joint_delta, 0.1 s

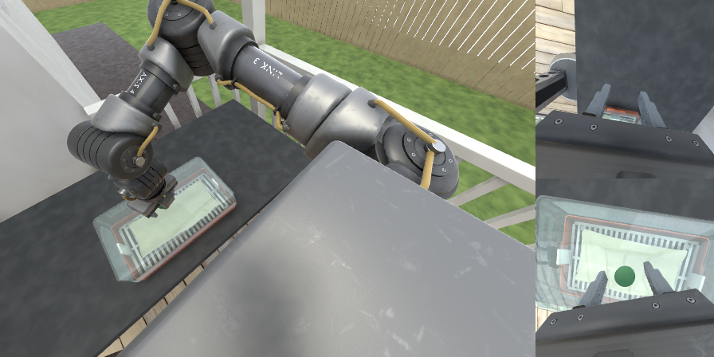R joints 103 1 -112 112 -66 -15 1, 481 -1 125, 32 11 -94, 32 -95 0, 64. L joints 121 44 -127 108 -70 16 55, 500 360 202, 0 0 -100, 100 -7 0, 50. Torso joints 733. Base. Camera 98 -51 615, 36 -39 -84, -73 -68 0

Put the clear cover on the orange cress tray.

R524504512509494523507500 L500500500501500500501500 B500500500
